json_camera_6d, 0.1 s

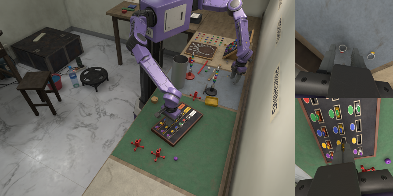R 120 141 1078, 1 71 70, 73 48 -49, 5. L 619 -135 1387, 1 71 70, -28 -67 68, 38. Base. Camera 930, -1 -71 -70
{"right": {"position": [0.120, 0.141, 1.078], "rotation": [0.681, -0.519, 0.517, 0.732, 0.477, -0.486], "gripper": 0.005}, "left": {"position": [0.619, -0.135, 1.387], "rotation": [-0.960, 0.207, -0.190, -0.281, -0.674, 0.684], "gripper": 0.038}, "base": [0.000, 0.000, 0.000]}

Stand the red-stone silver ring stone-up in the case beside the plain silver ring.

{"right": {"position": [0.120, 0.142, 1.079], "rotation": [0.684, -0.517, 0.515, 0.729, 0.480, -0.488], "gripper": 0.000}, "left": {"position": [0.619, -0.135, 1.387], "rotation": [-0.961, 0.204, -0.187, -0.277, -0.675, 0.684], "gripper": 0.030}, "base": [0.000, 0.000, 0.000]}
